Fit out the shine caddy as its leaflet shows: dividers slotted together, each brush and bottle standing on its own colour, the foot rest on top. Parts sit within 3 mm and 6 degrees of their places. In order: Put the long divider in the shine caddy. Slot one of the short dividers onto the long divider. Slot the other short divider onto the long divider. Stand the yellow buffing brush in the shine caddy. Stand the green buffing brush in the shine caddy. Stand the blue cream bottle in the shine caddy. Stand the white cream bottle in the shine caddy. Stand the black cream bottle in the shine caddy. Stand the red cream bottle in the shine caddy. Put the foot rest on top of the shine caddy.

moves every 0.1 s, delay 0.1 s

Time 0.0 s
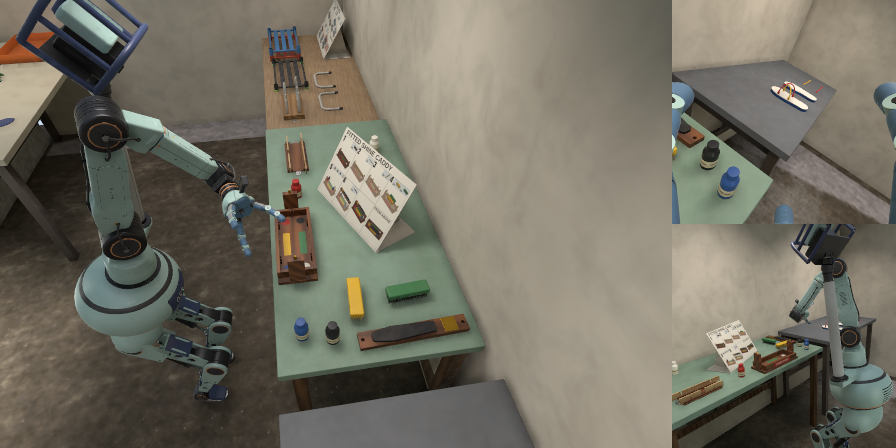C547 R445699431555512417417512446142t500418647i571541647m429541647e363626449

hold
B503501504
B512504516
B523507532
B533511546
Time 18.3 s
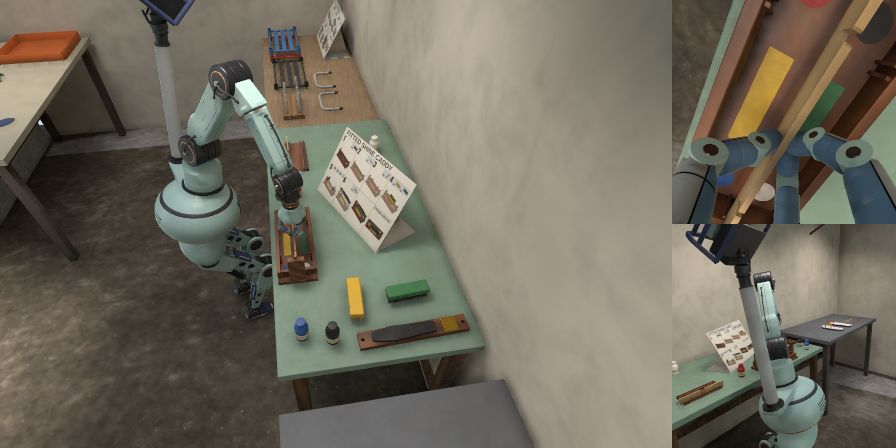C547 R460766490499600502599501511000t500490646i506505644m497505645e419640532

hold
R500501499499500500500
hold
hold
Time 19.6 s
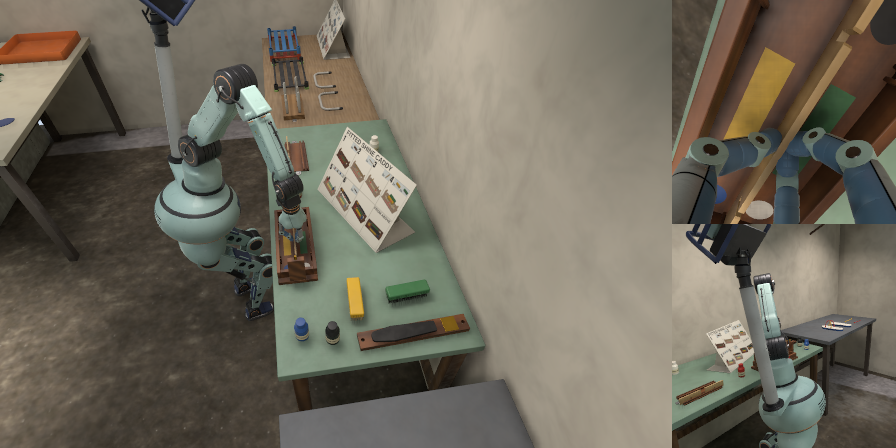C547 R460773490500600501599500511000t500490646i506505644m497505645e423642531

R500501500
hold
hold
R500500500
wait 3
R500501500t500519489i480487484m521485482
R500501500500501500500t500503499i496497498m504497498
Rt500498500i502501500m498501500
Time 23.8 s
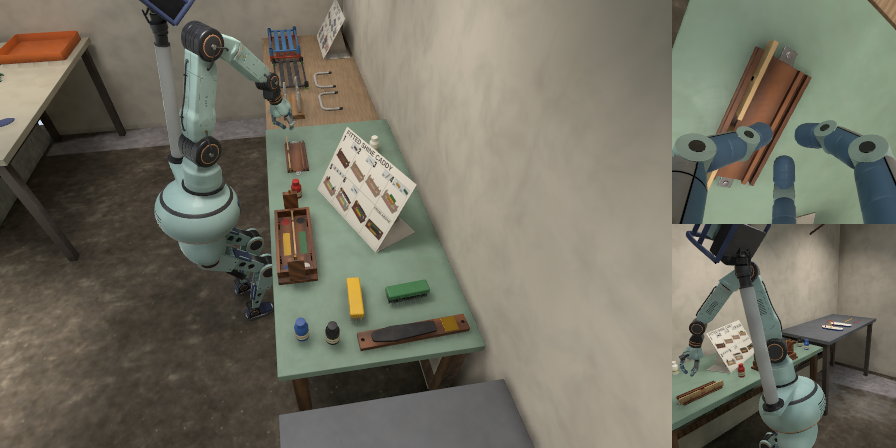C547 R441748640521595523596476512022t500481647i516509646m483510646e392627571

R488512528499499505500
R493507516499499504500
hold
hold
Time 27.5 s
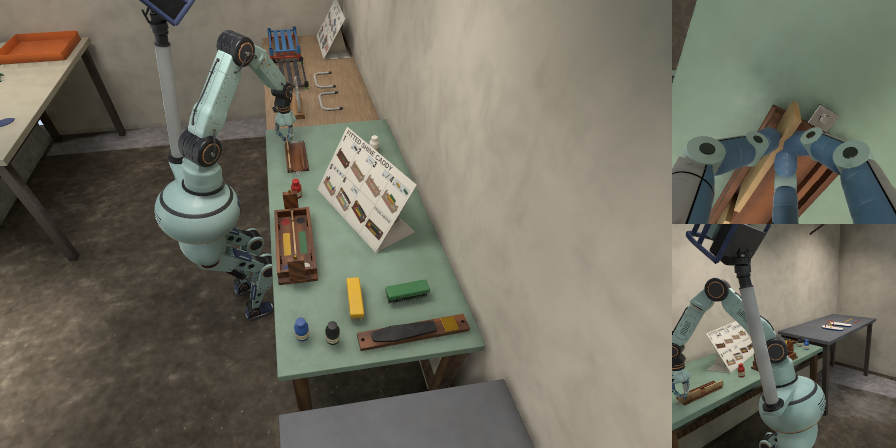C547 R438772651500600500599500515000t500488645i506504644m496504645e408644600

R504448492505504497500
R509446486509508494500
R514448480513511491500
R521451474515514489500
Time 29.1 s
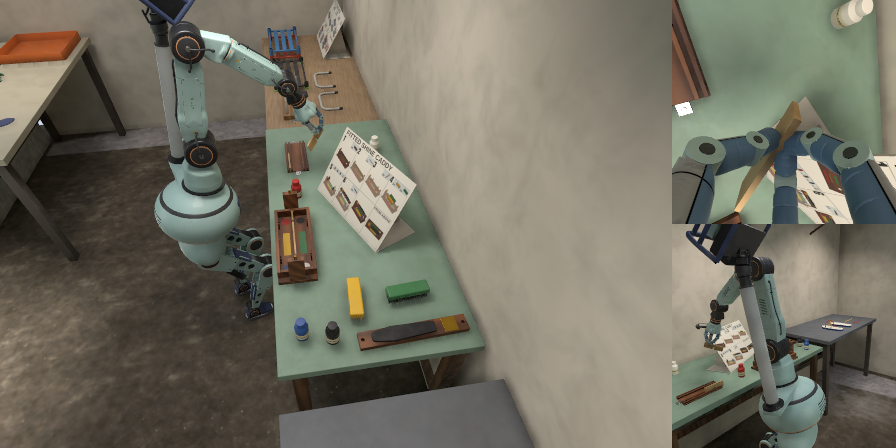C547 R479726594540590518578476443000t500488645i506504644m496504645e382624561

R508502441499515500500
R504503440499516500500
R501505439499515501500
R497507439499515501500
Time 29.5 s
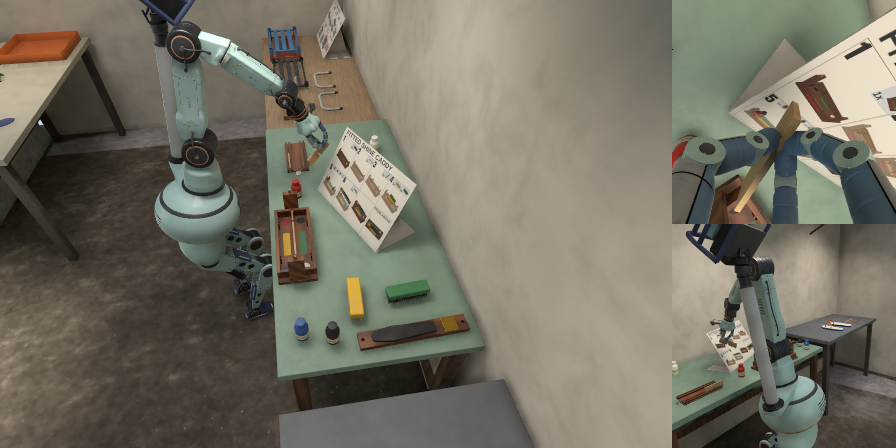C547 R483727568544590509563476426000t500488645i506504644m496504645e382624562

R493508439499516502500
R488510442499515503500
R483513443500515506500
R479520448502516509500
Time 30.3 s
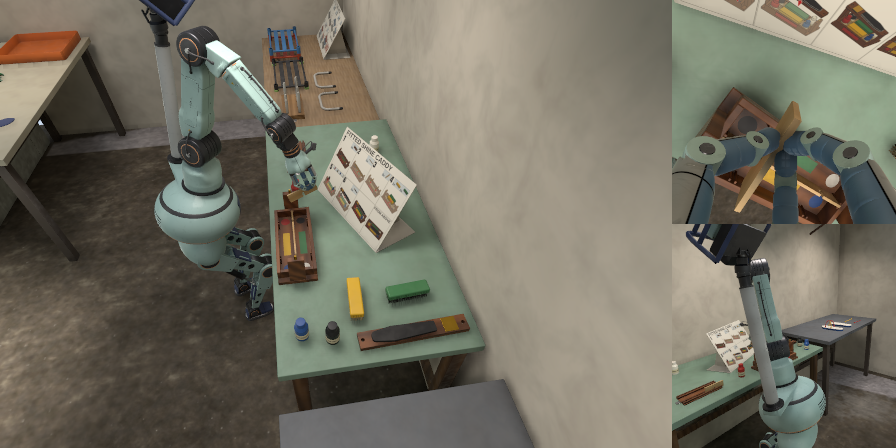C547 R472740521527596497528489405000t500488645i506504644m496504645e394626557

R485537479505510513500
R490532487503506508500
R494527493502504505500
R497516498
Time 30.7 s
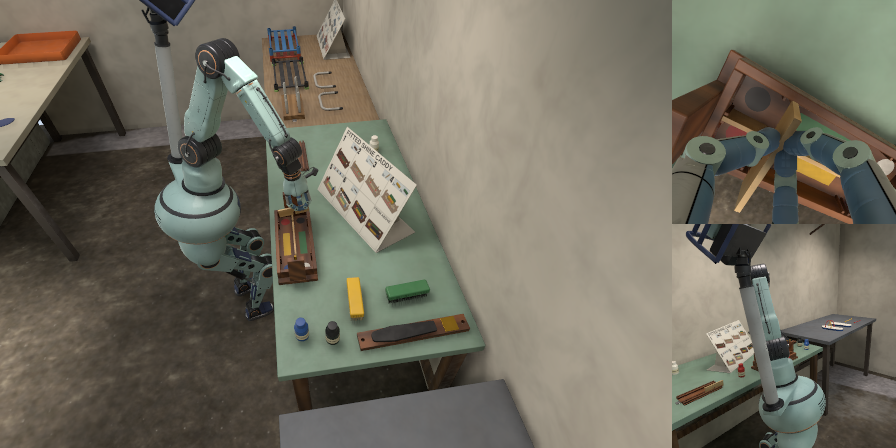C547 R465756512509600501515500401000t500488645i506504644m496504645e409631548

R499505499
hold
hold
R500502501499500500500
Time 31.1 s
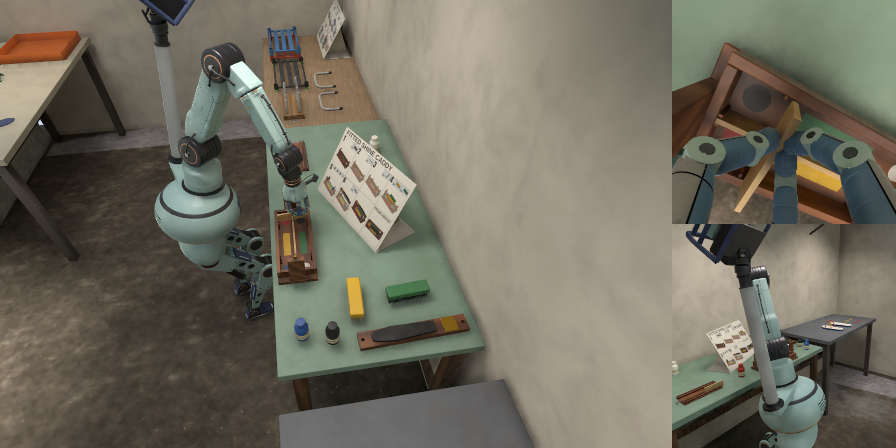C547 R464760511507600502514501401000t500488645i506504644m496504645e412633546

R499504501498501499500
R499505501
R499506500
R498505499500500499500
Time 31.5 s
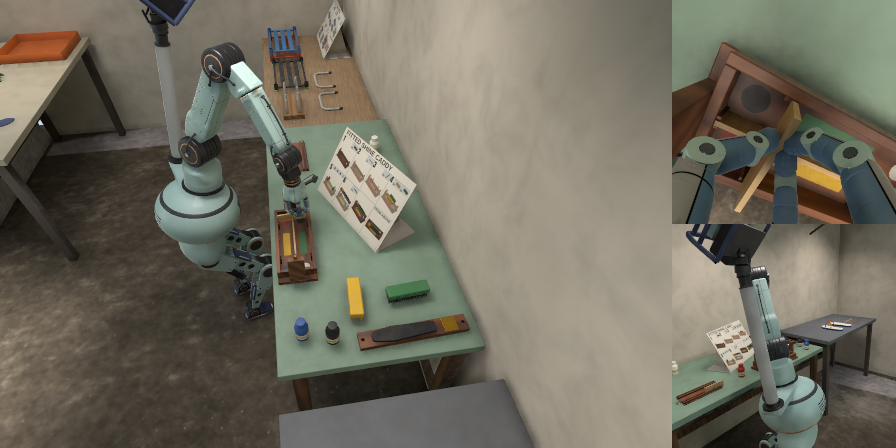C547 R464762512508600500513499401000t500488645i506504644m496504645e412633546

R497503499
R498503500500500502500
R500504501499500505500
R502505500499500506500
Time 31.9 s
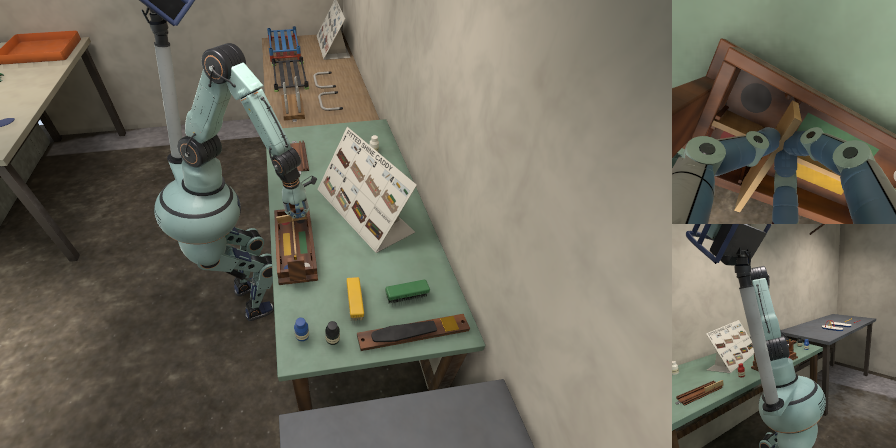C547 R463764512508600500513499401000t500489645i506504644m496504645e413634546

R502505500499500506500
R501503500
hold
hold
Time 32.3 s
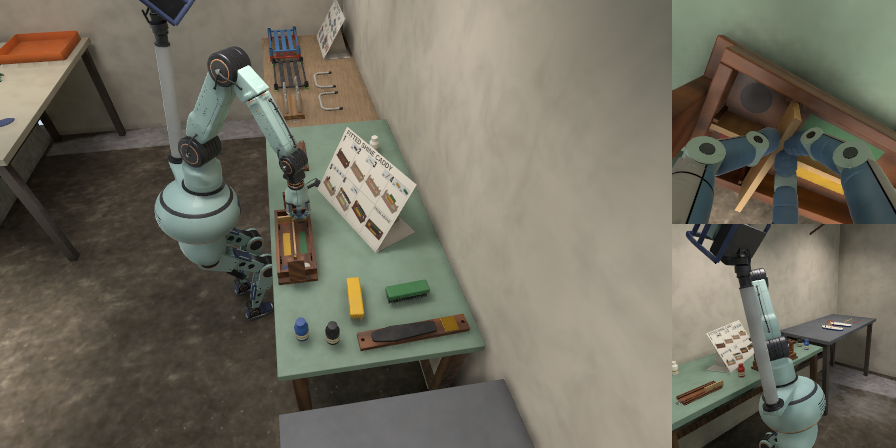C547 R463765512500600499513499401000t500489645i506504644m496504645e417636545

R501500500500500501500
R502502500
R502508500
R501513500501500500500
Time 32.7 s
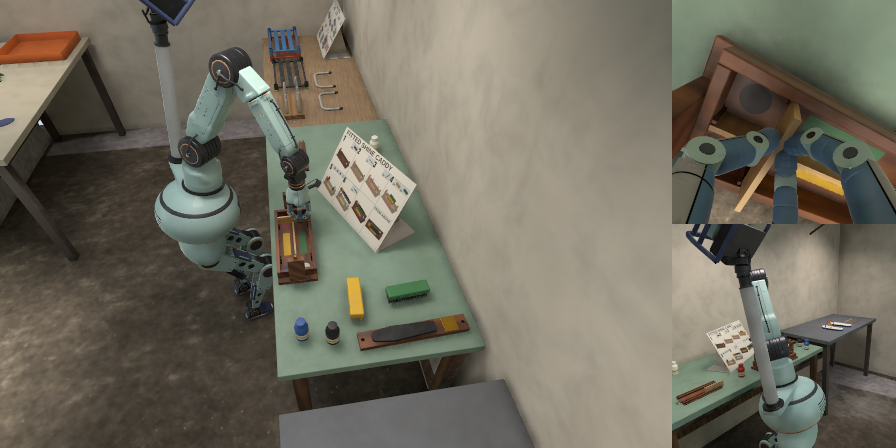C547 R464766512499600499513499401000t500489645i505504644m496504645e417636545

R500514500
R500512499500500500500
R500509500
R500506500
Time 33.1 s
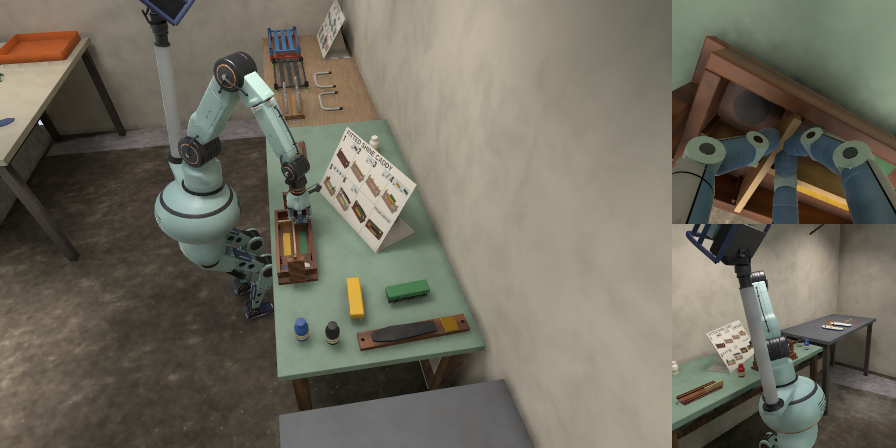C547 R464772512499600499513499401000t500489645i506504644m496504645e421638543

hold
hold
Rt500522486i474484478m526484476
R500500500500501500500t500508496i490494494m510494494
Rt500499500i501500500m499500500
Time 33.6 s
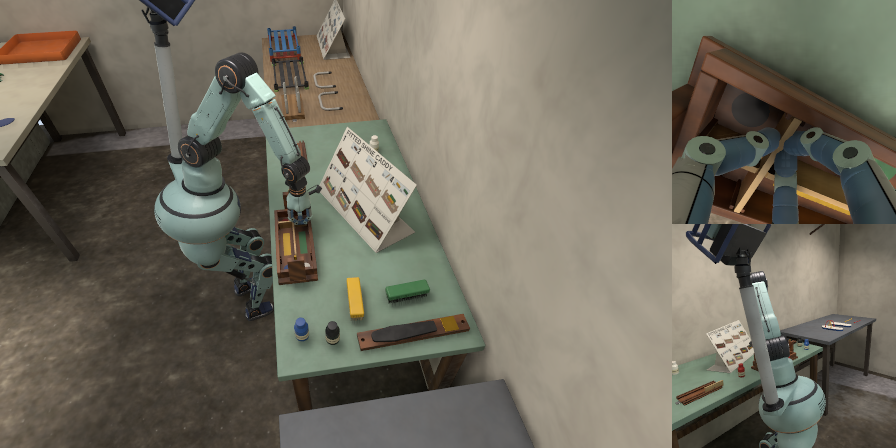C547 R464773512499600499513499401000t500488645i506504644m496504645e422639542

R500501500500499500500t500497500i502501500m497501500
Rt500497500i503502500m497502500
R500498500
R500483500
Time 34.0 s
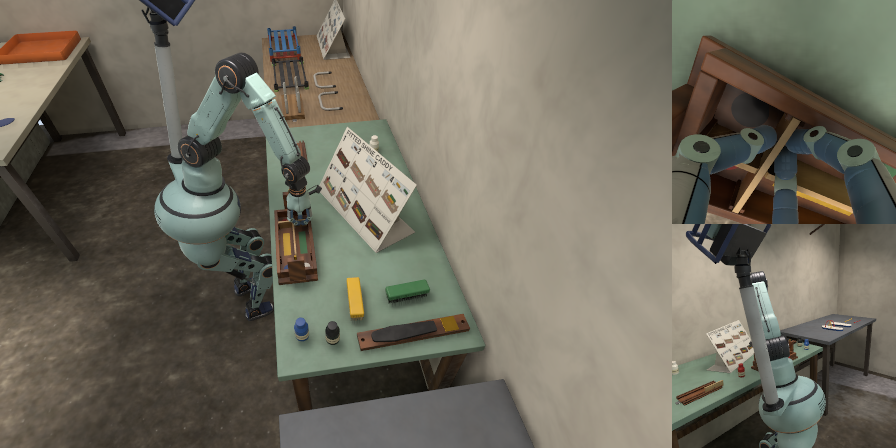C547 R464773512499600499513499401008t500484646i508506645m493506646e422639542

R500466501i503501500m495502500
R500452505499499498500i504502500m495502500
R502448510498496496500t500500501i504502501m495502501
R505455523496490491500t500499501m496501501
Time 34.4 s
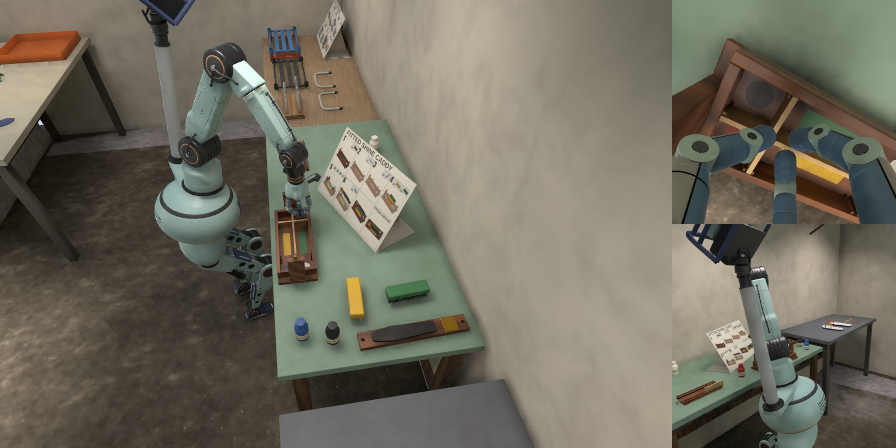C547 R464757513502600498514498401013t500484646i512507645m489508646e413633547

R509465536494484486500i502501502
R512479544494481484500i502500501
R514488549494479484500
R516494554495477485500
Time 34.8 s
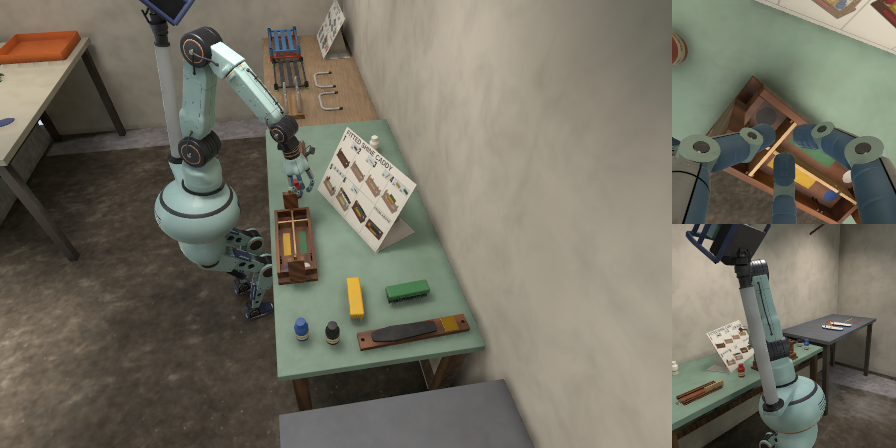C547 R469744529523597493536485408017t500483647i514509647m486509647e395626558

R517496557497477487500
R512498560498477491500
R505499562498476495500
R497499564499475498500
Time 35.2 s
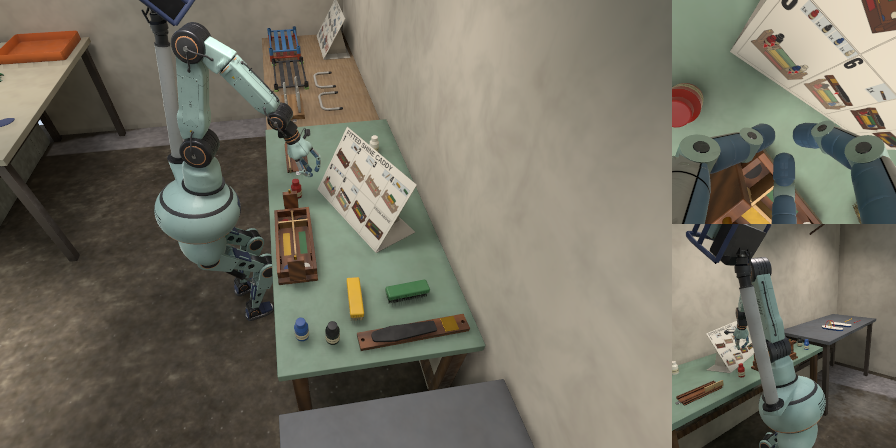C547 R475742553540592498561472426018t500483647i515508647m485509647e386625562

R491500564499476499500
R486501562499477500500
R482502563498476501500
R478503561498476503500
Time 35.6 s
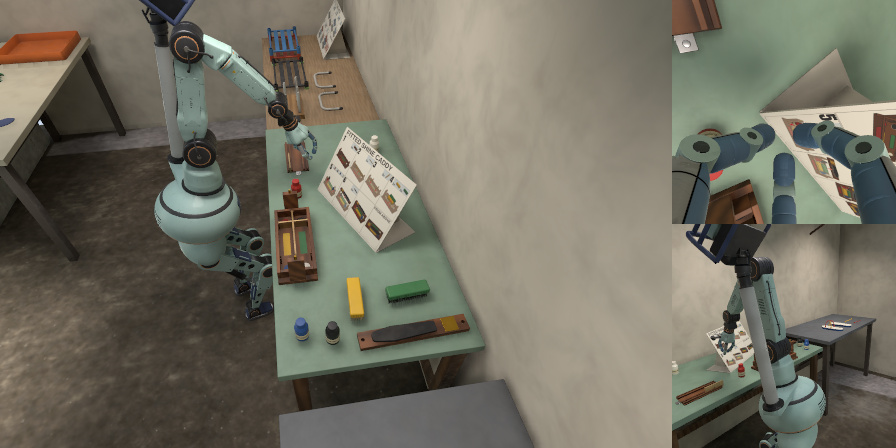C547 R470742581540591509582469452018t500483647i515508647m485509647e383624561

R474504559498476504500
R470507553497477505500
R466511547496477505500
R465515537496479505500
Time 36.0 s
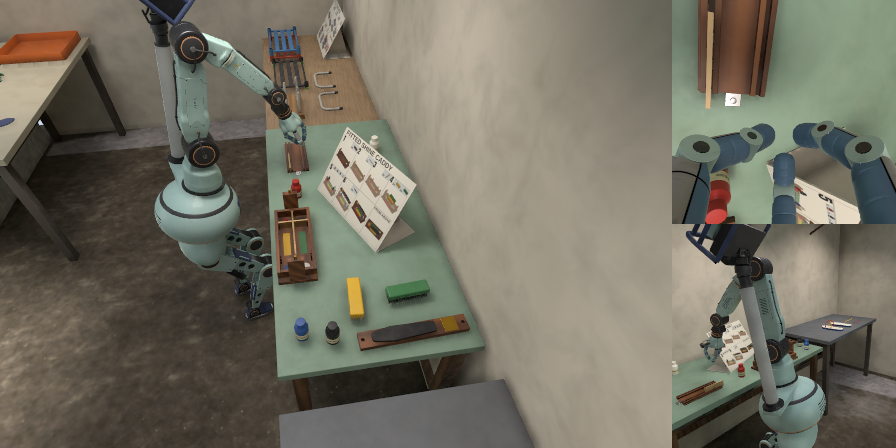C547 R457744604531594516595472485018t500483647i515508647m485509647e384624561

R466518526497483505500
R470517518497486504500
R475515513498489503500
R485510507499494502500
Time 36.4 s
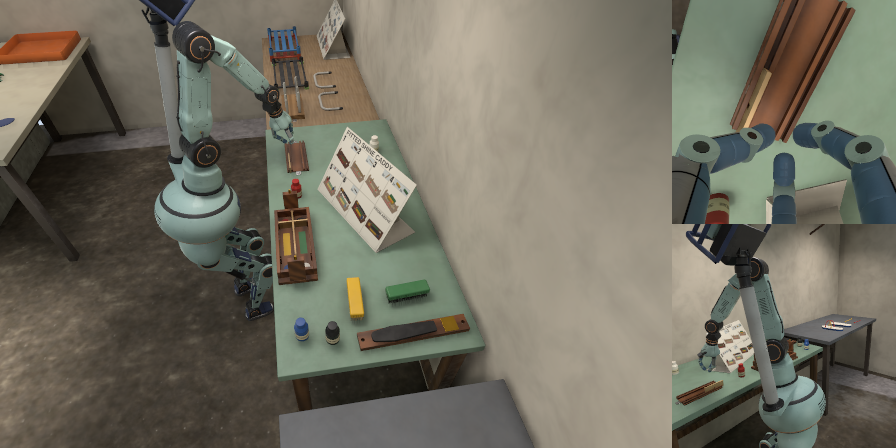C547 R443751615522596517597476510018t500483647i515508647m485509647e387625564

hold
R500501500500499501500
R500500500
hold
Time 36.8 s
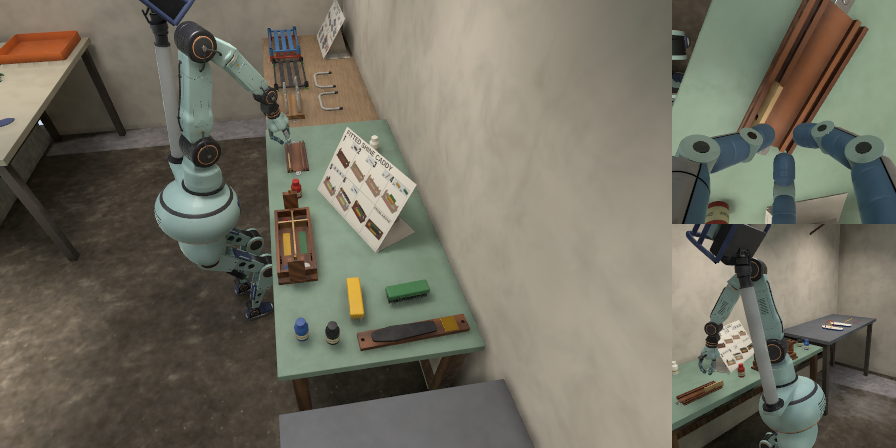C547 R441752616520597517597478514018t500483647i515508647m485509647e388625565

R500502501499500501500t500494500i505503500m495503500
R502511502496500505500
R505521503493501509500
R507527504491501510500
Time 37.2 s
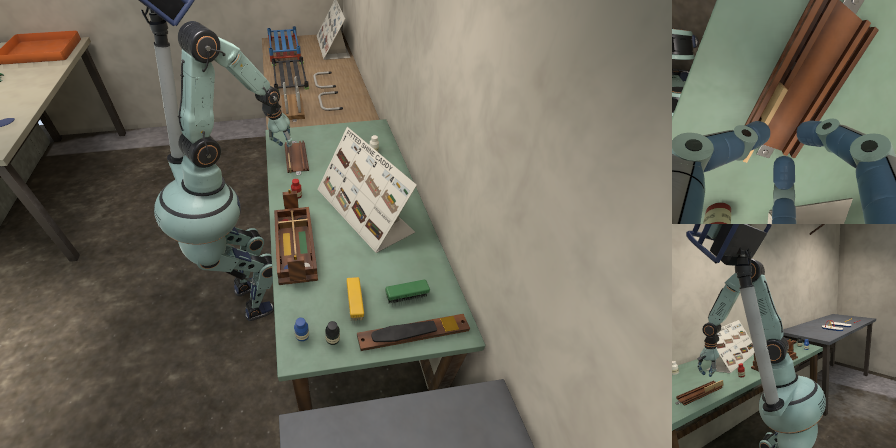C547 R441756616515598513598483514027t500478647i519510647m482511647e390626567

R506528504491500510500
R504528503493500508500
R503527502496500505500
R502523501498500503500
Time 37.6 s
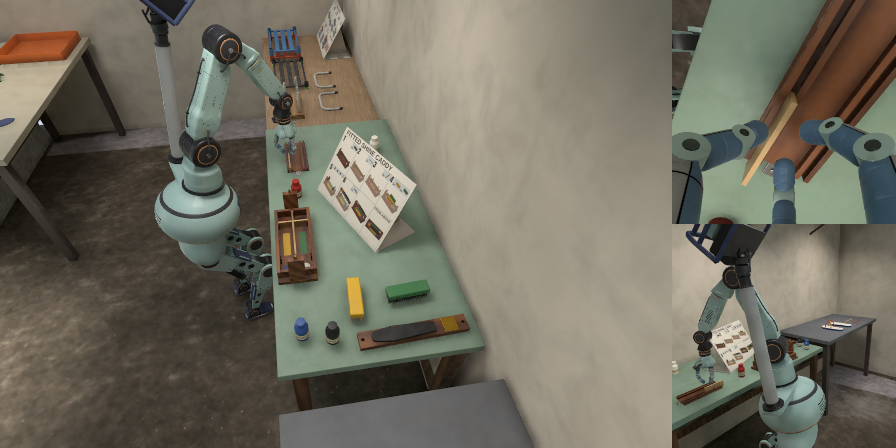C547 R443768617502600501599498515029t500477647i520511647m481511647e404633579

R501518501
R500510500
hold
hold
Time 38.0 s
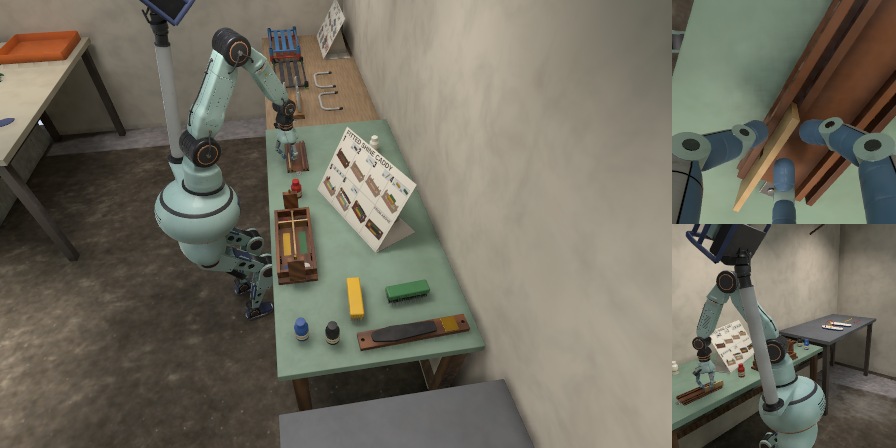C547 R443774617500600500599500515029t500477647i520511647m480511647e410637585

hold
Rt500505500i495498500m504497500
hold
Rt500505500i495497500m504497500
Rt500505500i495497500m505497500
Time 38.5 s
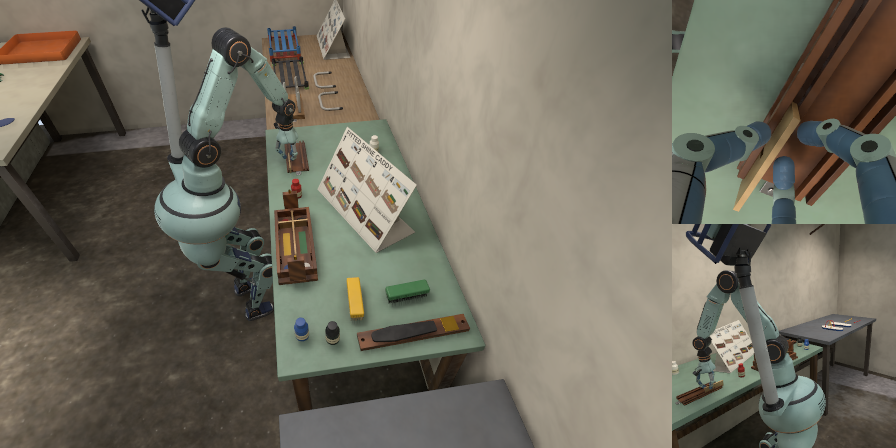C547 R443774617500600500599500515023t500481647i517510647m483510647e410637584

Rt500505500i495497500m505498500
Rt500505500i495497500m505498500
Rt500505500i495497500m505497500
Rt500501500i495497500m505497500
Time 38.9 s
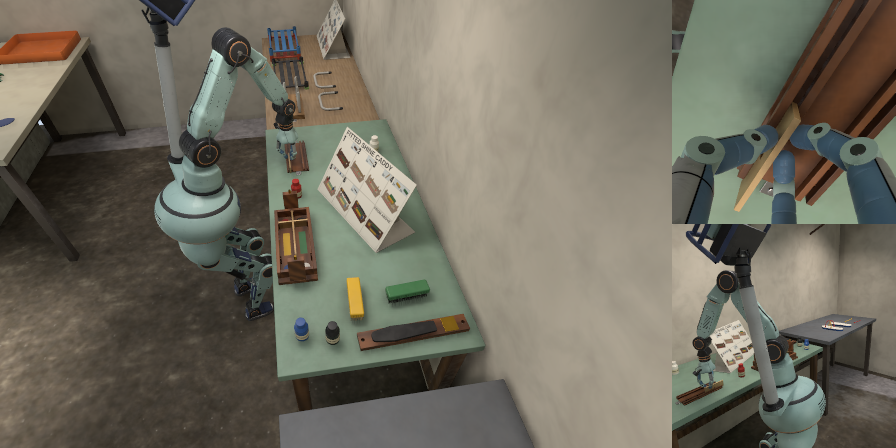C547 R443774617500600500599500515011t500486647i512507647m488507647e410637584

Ri500499499m505496499
Rt500500499m506496499
Rt500508497i492495496m507495496
Rt500520489i477486484m521487484
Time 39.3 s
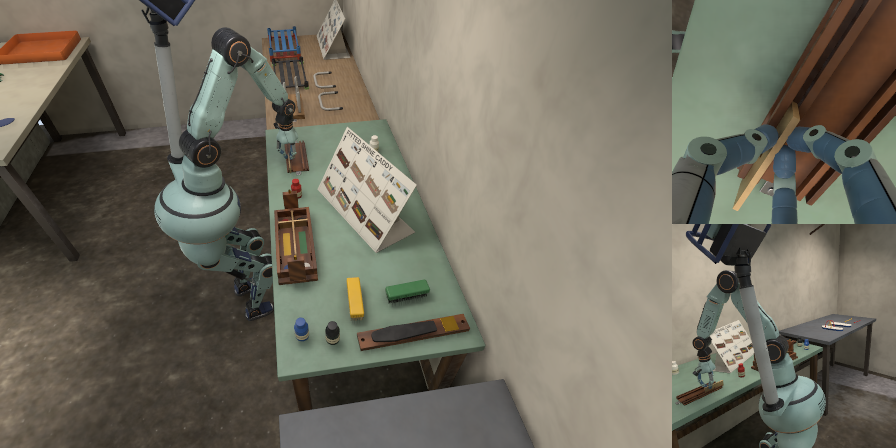C547 R443774617500600500599500515007t500486647i510506647m492505647e410637584

Rt500530480i466480470m531481469
Rt500532477i465479465m534479464
R500491500
R500475500
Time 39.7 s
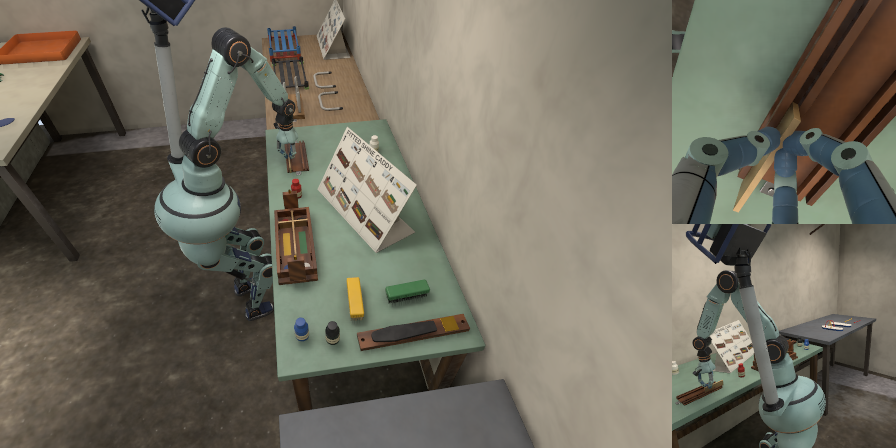C547 R443774617500600500599500515000t500489646i505504645m495504646e410637584

R503459496501501499500
R508449491502503497500i467479466m533479465
R518450482505508493500
R528459471508513488500
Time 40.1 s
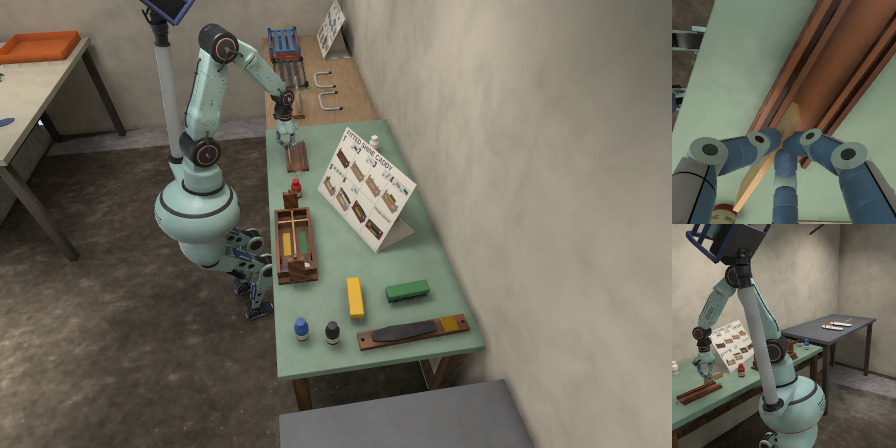C547 R445758616503600502599497513000t500489646i505504645m495504646e400630575

R535470461510516486500
R537479455509517485500
R536487451507517486500
R533493448505517488500
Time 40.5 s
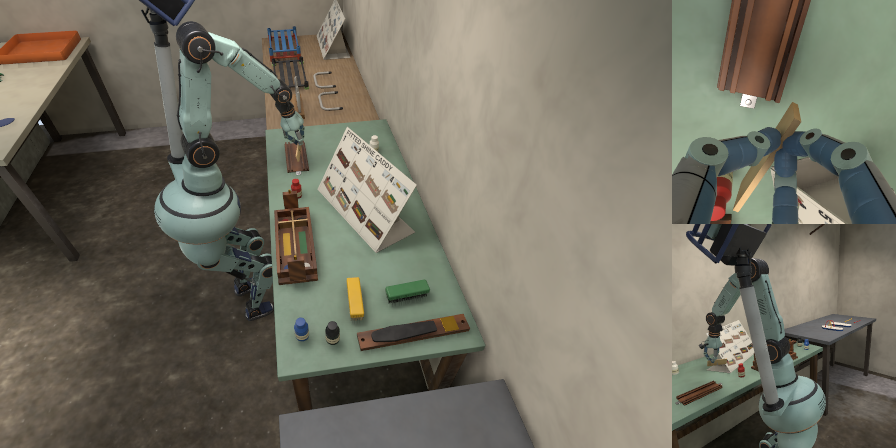C547 R460744601523596513597478489000t500489646i505504645m495504646e387625563

R530496444503518491500
R527497441502518494500
R523498441500518497500
R520499439500518498500
